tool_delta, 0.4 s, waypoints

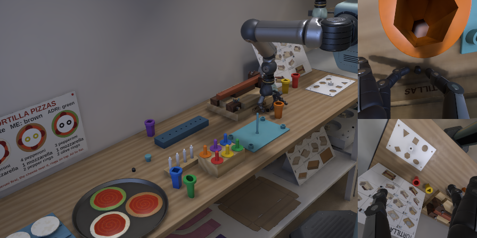R 708 628 2056, 0 100 0, -14 0 -99, 126, tips 0 -76 145, 23 103 129, 0 74 146, -23 102 129. L 397 931 1802, 1 100 1, -90 1 -43, 32, tips 0 26 145, 23 -101 131, 0 -24 147, -23 -102 129. Base. Camera 949, -4 47 88, 100 8 0

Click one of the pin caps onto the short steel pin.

R499500500500500499500t500500500i500500500m500500500r500500500 L500500500500499499498t500498501i500498498m500502500r500500500 B500500500
